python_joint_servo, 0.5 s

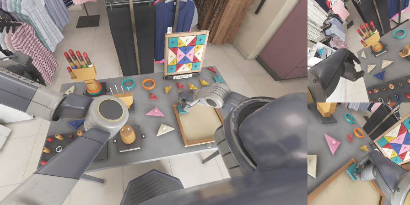R joints 105 68 -114 120 45 -47 24, 372 -327 45, 0 0 -100, 100 8 0, 3, tips 15 33 125, 17 57 126, 6 45 62, -10 43 56, -22 42 51. L joints -40 78 61 99 -48 -99 -51, 543 193 262, 0 0 -100, -99 17 0, 13, tips 15 -27 124, 15 -67 125, 6 -43 75, -10 -40 66, -21 -39 60. Torso joints 529. Base. Head -25 55. Camera 98 -32 619, 51 -24 -82, -43 -90 0
right.servo_j([1.838, 1.193, -1.995, 2.098, 0.780, -0.819, 0.414])
right.gripper.move(0.003)
right.move_thumb(0.015, 0.033, 0.125)
right.move_index(0.017, 0.057, 0.126)
right.move_middle(0.006, 0.045, 0.062)
right.move_ring(-0.010, 0.043, 0.056)
right.move_little(-0.022, 0.042, 0.051)
left.servo_j([-0.695, 1.362, 1.068, 1.720, -0.838, -1.736, -0.897])
left.gripper.move(0.013)
left.move_thumb(0.015, -0.027, 0.124)
left.move_index(0.015, -0.067, 0.125)
left.move_middle(0.006, -0.043, 0.075)
left.move_ring(-0.010, -0.040, 0.066)
left.move_little(-0.021, -0.039, 0.060)
torso.move(0.529)
base.move(0.000, 0.000, 0.000)
head.move(-0.441, 0.964)

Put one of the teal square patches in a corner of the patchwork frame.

right.servo_j([1.791, 1.244, -2.043, 2.079, 0.740, -0.757, 0.504])
right.gripper.move(0.000)
right.move_thumb(0.015, 0.036, 0.124)
right.move_index(0.017, 0.054, 0.125)
right.move_ring(-0.011, 0.043, 0.055)
right.move_little(-0.021, 0.041, 0.051)
left.gripper.move(0.014)
left.move_thumb(0.015, -0.027, 0.125)
left.move_index(0.015, -0.067, 0.126)
